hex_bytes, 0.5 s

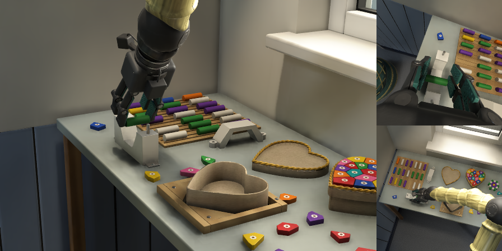R -100 404 1155, -27 82 51, 88 -1 48, 49. Camera 1295, 1 35 94, 100 -1 0

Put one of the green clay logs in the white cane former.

6CC8089828018007FF927
